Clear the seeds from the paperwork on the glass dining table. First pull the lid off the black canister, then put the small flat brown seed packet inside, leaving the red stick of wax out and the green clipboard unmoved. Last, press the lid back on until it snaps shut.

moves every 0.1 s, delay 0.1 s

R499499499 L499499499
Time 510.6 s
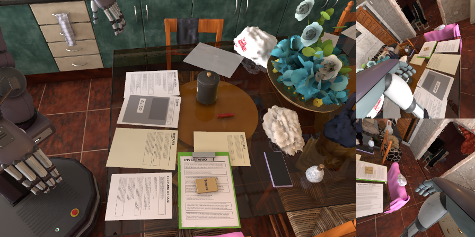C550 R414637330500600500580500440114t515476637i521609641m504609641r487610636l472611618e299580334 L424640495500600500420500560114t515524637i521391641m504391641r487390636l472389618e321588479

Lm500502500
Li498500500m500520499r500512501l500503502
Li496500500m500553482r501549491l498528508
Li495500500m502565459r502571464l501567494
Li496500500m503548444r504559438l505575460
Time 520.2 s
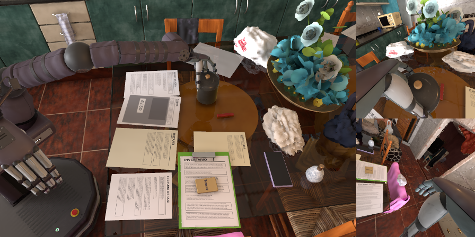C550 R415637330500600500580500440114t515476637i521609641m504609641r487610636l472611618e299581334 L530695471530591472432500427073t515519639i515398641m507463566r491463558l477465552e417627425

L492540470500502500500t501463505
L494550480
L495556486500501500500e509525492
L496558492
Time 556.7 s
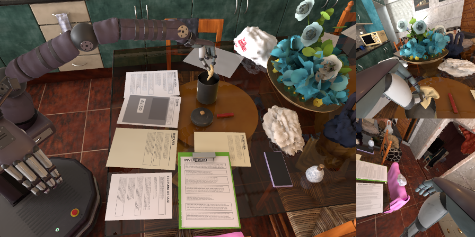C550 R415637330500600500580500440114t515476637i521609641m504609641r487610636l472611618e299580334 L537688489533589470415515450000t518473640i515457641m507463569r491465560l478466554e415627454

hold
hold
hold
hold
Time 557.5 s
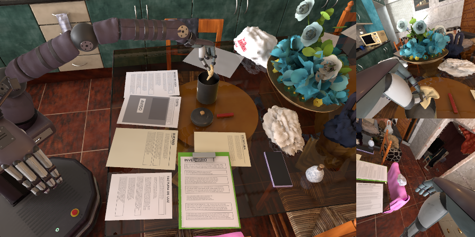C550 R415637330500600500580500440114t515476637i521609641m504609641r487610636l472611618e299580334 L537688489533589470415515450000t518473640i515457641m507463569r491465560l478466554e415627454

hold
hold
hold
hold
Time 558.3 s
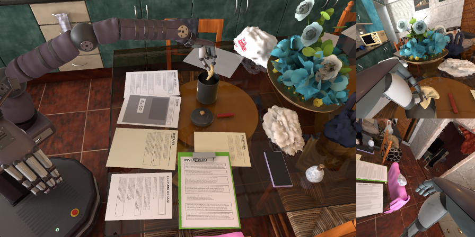C550 R415637330500600500580500440114t515476637i521609641m504609641r487610636l472611618e299580334 L537688489533589470415515450000t518473640i515457641m507463569r491465560l478466554e415627455

L497519506
L497527508
L497534507
L497537506
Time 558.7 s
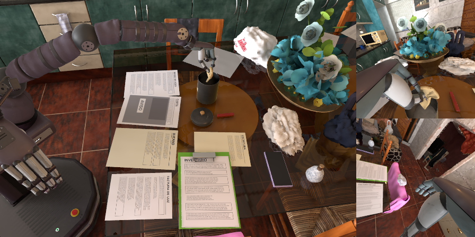C550 R415637330500600500580500440114t515476637i521609641m504609641r487610636l472611618e299580334 L537695491534589470415516450000t518473640i515457641m507463569r491465560l478466554e416631457

L497535504
L497533504
L498523502
L498516501r500500501
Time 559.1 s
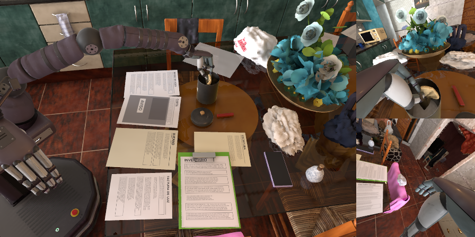C550 R415637330500600500580500440114t515476637i521609641m504609641r487610636l472611618e299580334 L536707493534589470415516450000t518473640i515457641m507463569r491465560l478466554e417636459

Lt498496499i501500498m500501502r500501503l500501502
Lt497503500i499487500m500500503r500502506l500502506
Lt497508500i498478500m500501505r500503509
Lt498509500i499479500r500501507l500501506
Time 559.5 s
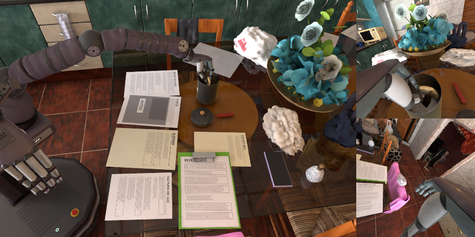C550 R415637330500600500580500440114t515476637i521609641m504609641r487610636l472611618e299580334 L536710493534589470415516450002t516474640i515451641m507464571r491466564l478467558e417637460

Li500489500m500500503r500501504
Lt500502500m500500503
Li501499500m500501506
hold
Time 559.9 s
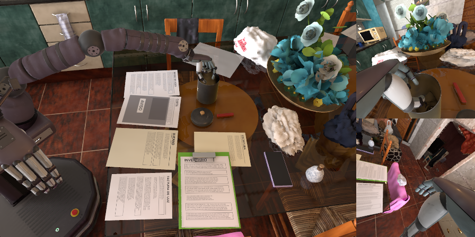C550 R415637330500600500580500440114t515476637i521609641m504609641r487610636l472611618e299580334 L536710493534589470415516450017t515481640i515435641m507464575r491468570l478468562e417637460

hold
Li500499500
hold
hold
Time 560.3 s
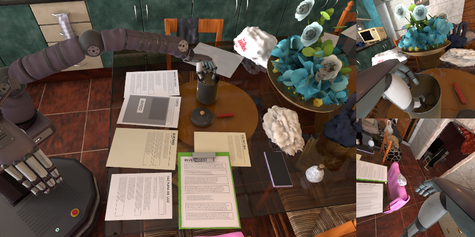C550 R415637330500600500580500440114t515476637i521609641m504609641r487610636l472611618e299580334 L536710493534589470415516450016t515481640i516435640m507465580r491468570l478468562e417637460

L498494500i499499500
L498488500
L498478499
L498468498t500506500i500494500
L497455497t500518500i500483500
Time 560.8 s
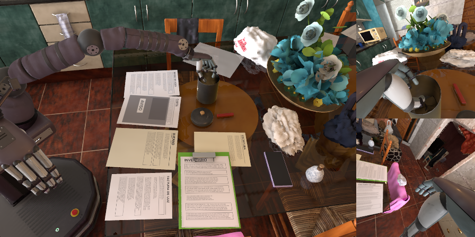C550 R415637330500600500580500440114t515476637i521609641m504609641r487610636l472611618e299580334 L536706493534589470415516450017t515481640i515434640m507465580r491468570l478468562e416634459

L496447495t500527500i500472500
L494443491500499500500t500533499i500466500
L491446484499498501500t501526497i501474500
L487454475498496502500
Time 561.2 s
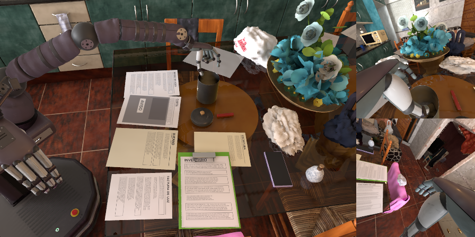C550 R415637330500600500580500440114t515476637i521609641m504609641r487610636l472611618e299580334 L535689491534589470415516450068t515515640i514399641m507465580r491468570l478468562e413623455

L484464466498494503500t500506498e488466466
L481479459498492505500i500499500
L479493455497491505500t500501500
L479509456497491505500
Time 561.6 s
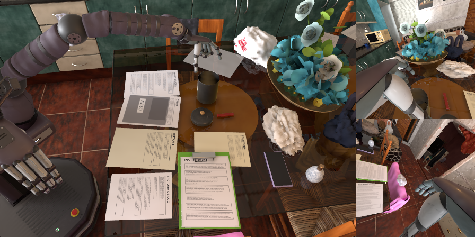C550 R415637330500600500580500440114t515476637i521609641m504609641r487610636l472611618e299580334 L531678481533589470418512444081t515525637i515391641m507465580r491468570l478468562e409614446

L480522459498492505500
L483536466498493505500
L487547472499494504500
L490555479499495503500
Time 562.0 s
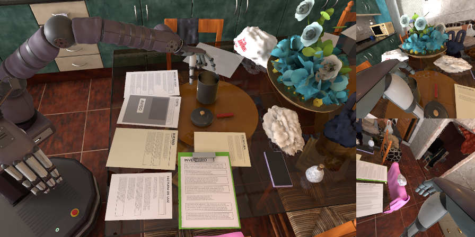C550 R415637330500600500580500440114t515476637i521609641m504609641r487610636l472611618e299580334 L524687466531590470424505435082t515525637i515391641m507465580r491468570l478468562e407610430

L491559482499496502500
L492560484499497502500
L492558485499497502500
L493550487499497502500
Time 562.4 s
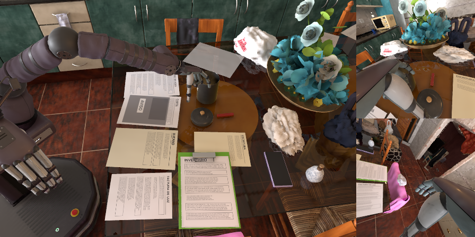C550 R415637330500600500580500440114t515476637i521609641m504609641r487610636l472611618e299580334 L522705460530591471427502432082t515525637i515391641m507465580r491468570l478468562e410615426

L494541490
L495529492
L496519495500499500500
L497509497
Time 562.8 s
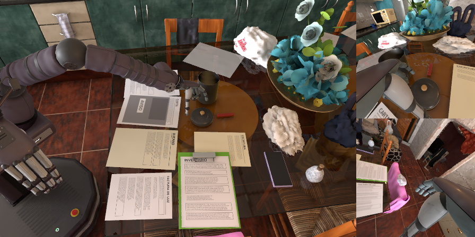C550 R415637330500600500580500440114t515476637i521609641m504609641r487610636l472611618e299580334 L520721456529591471429500430082t515525637i515391641m507465580r491468570l478468562e414623422

L498503498500499500500
hold
hold
hold
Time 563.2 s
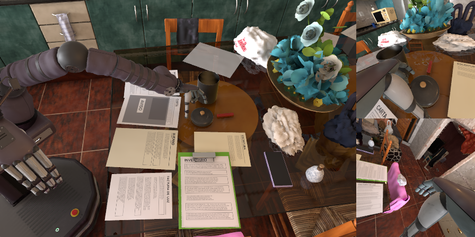C550 R415637330500600500580500440114t515476637i521609641m504609641r487610636l472611618e299580334 L519723455529591471429500429082t515525637i515391641m507465580r491468570l478468562e415624421

L503503501
L507509502
L514519503
L518526503
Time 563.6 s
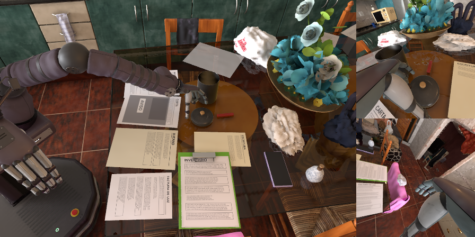C550 R415637330500600500580500440114t515476637i521609641m504609641r487610636l472611618e299580334 L521725456529591471429500429082t515525637i515391641m507465580r491468570l478468562e416626421

L516528501
L511525500500500500500
L505517499
L501510500
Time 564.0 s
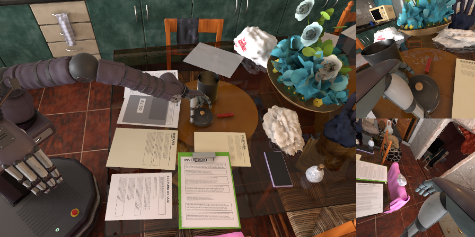C550 R415637330500600500580500440114t515476637i521609641m504609641r487610636l472611618e299580334 L527735456528591471429499429082t515525637i515391641m507465580r491468570l478468562e421638423

hold
hold
hold
Lt500496502i500505500
hold
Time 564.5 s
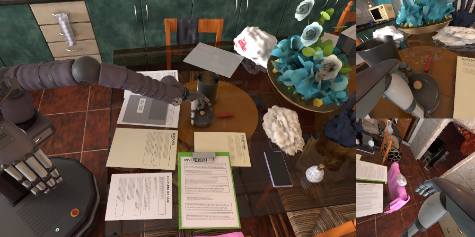C550 R415637330500600500580500440114t515476637i521609641m504609641r487610636l472611618e299580334 L527737456529591471429500429078t515522638i515394641m507465580r491468570l478468562e421639423

Li500504500
Lt500492501i500504500
Lt500496501i499500500
Lt500484504i500514501m500500498r500500498l500500499
Lt500472505i501531501m500500496r500500496l500500497
Lt501461504i502542498
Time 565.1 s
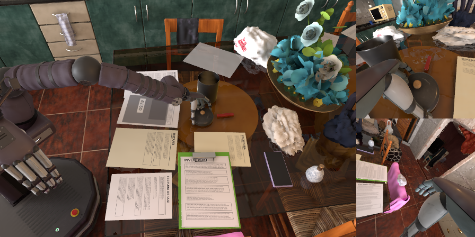C550 R415637330500600500580500440114t515476637i521609641m504609641r487610636l472611618e299580334 L527737456529591471429500429072t516517640i515396641m507465579r491468569l478468562e421639423

Lt500462504m500500496r500499496l500499497
Lt500462503i501543497m500500496r500499496l500499497
L499498499m500500496l500499497
L499494499m500500496r500499497l500499497
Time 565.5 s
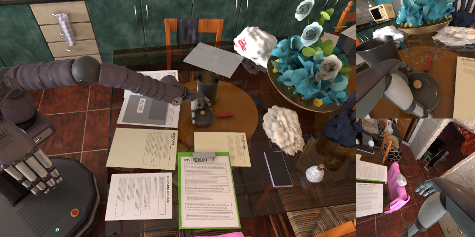C550 R415637330500600500580500440114t515476637i521609641m504609641r487610636l472611618e299580334 L527737456529591471429499429070t516516640i515396641m507465574r491467563l478467557e421639423

L499488500i501542498m500500496r500499497l500499497
L499477501
L499466502m500499497r500499497l500499497
L499454503
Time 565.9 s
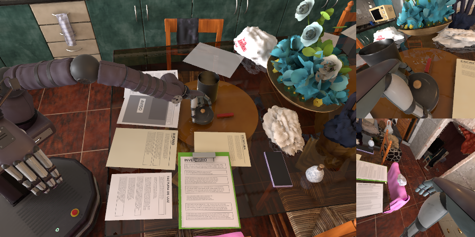C550 R415637330500600500580500440114t515476637i521609641m504609641r487610636l472611618e299580334 L527731456529591471429500429070t515516640i514396641m507465569r491466560l478466554e420635422

L500445504
L501439507m500498498r500498499l499499499
L501438510
L502442517500499500500
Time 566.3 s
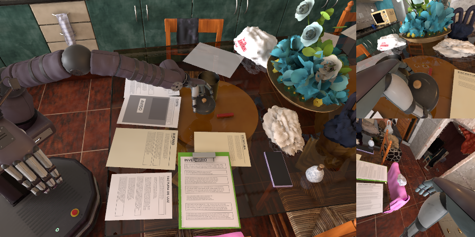C550 R415637330500600500580500440114t515476637i521609641m504609641r487610636l472611618e299580334 L527714458529591471429500429071t515516640i514396641m507463566r491464558l477465552e417628422

L504449524
L506458535500497500500
L508467543500496500500
L510477550500496500500
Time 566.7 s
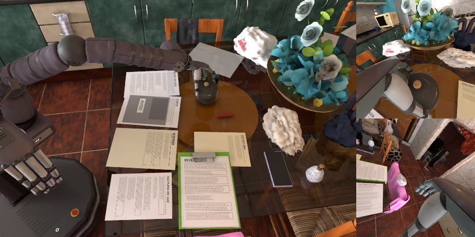C550 R415637330500600500580500440114t515476637i521609641m504609641r487610636l472611618e299580334 L529698467529591472431500428072t515516640i514396641m507462566r491463558l477464552e414621427

L510484553500495500500e512524530
L509489549500496500500
L507492541500496499500
L505493530
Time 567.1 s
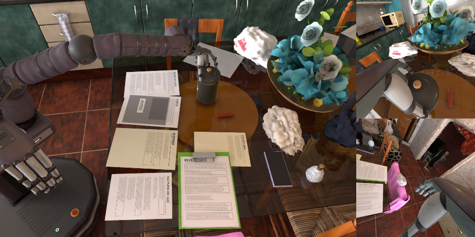C550 R415637330500600500580500440114t515476637i521609641m504609641r487610636l472611618e299580334 L534692486531591473435499424072t515516640i514396641m507462566r491463558l477464552e418630439

L503495520500498499500
L501497510
hold
hold
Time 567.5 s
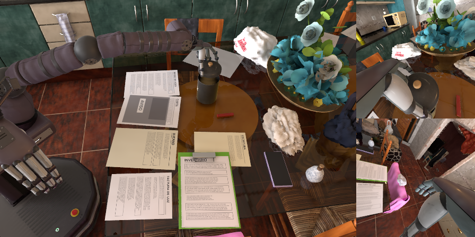C550 R415637330500600500580500440114t515476637i521609641m504609641r487610636l472611618e299580334 L535692492532591474436500423072t515516640i514396641m507462566r491463558l477464552e419633443

hold
L499503500t500463504i502543498
L499508500
L499516499
L498522499
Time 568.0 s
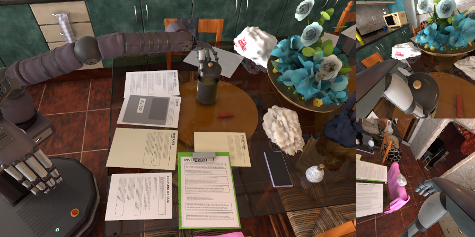C550 R415637330500600500580500440114t515476637i521609641m504609641r487610636l472611618e299580334 L535694492532591474436500423072t514517640i515397641m507462566r491463558l477464552e420634443

L498523499
L498521500
L498515500
L498512500
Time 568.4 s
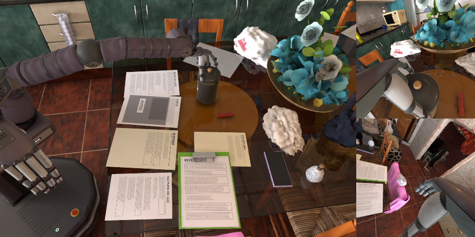C550 R415637330500600500580500440114t515476637i521609641m504609641r487610636l472611618e299580334 L535701491532591474436500423072t514517640i515397641m507462566r491463558l477464552e420636443

L499507500
L499505500
hold
hold
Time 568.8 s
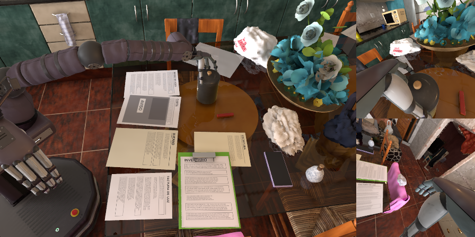C550 R415637330500600500580500440114t515476637i521609641m504609641r487610636l472611618e299580334 L535705492532591474436500423072t514517640i515397641m507462566r491463558l477464552e421638443

L498498499t502462504
hold
hold
hold
L498501500
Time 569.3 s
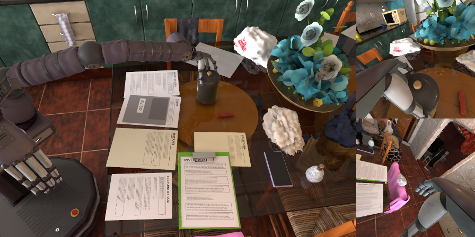C550 R415637330500600500580500440114t515476637i521609641m504609641r487610636l472611618e299580334 L535705491532591474437500423072t514517640i515397641m507462566r491463558l477464552e421638443

L498504500
L498509500
L499511500
L499512499
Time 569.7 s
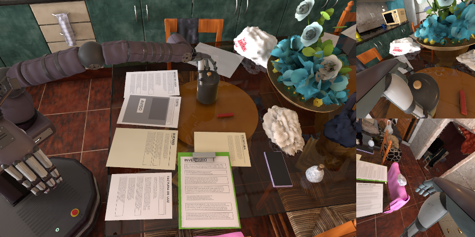C550 R415637330500600500580500440114t515476637i521609641m504609641r487610636l472611618e299580334 L535707492532591474437500423072t515517640i515397641m507462566r491463558l477464552e421638443

L499513498
L498513498
hold
Lt500458504i501540498
hold
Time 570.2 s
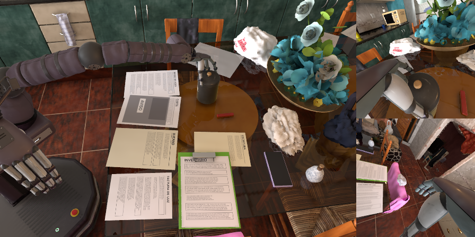C550 R414637330500600500580500440114t515476637i521609641m504609641r487610636l472611618e299580334 L535707492533591474436501423073t517518640i516398641m507462566r491463558l477464552e421639443

hold
L499506499
L499501500t499469504i500530500
L499501500t500490502i500510501
L499501500t500501500i500499500
Lt500503499i500497500
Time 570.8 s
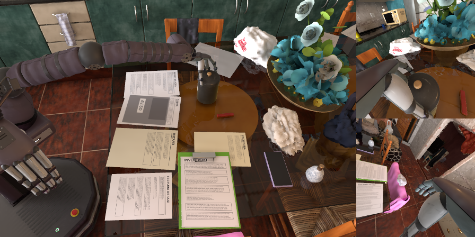C550 R415637330500600500580500440114t515476637i521609641m504609641r487610636l472611618e299581334 L535707492532591474436500423074t517518639i516397641m507462566r491463558l477464552e421639444

Lt500504499i500495500
Lt499505498i500495500m500502506r500502505l501502505
Lt498504498m500501507r500504508l501504507
Lt499501500m500501507r500504508l501503508
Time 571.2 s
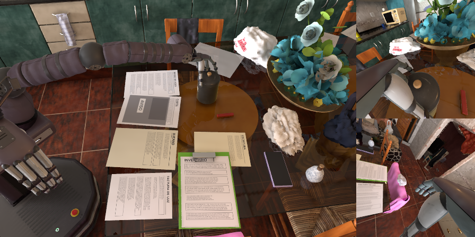C550 R415637330500600500580500440114t515476637i521609641m504609641r487610636l472611618e299581334 L535708492532591474437500423081t517524638i515392641m507463567r491464559l477465553e421639444

Lt499500500m500500507r500501506l500501506
Lm500501506r500500505l500500504
Lm500501505r500500503
hold
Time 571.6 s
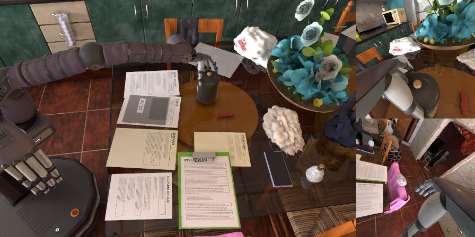C550 R415637330500600500580500440114t515476637i521609641m504609641r487610636l472611618e299580334 L535707492532591474437500423082t515525637i515391641m507465578r491467569l478468562e421639443

hold
Lr500500501
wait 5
L497497501
L495495503
L491489506
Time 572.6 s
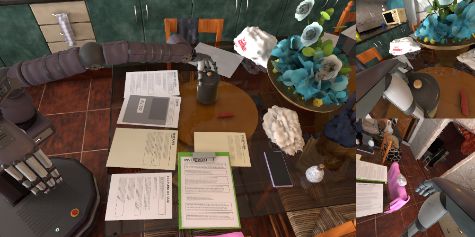C550 R415637330500600500580500440114t515476637i521609641m504609641r487610636l472611618e299580334 L535707492532591474437500423082t515525637i515391641m507465579r491468570l478468562e421638444

L488482508
L483471508
L478464505
L470460500
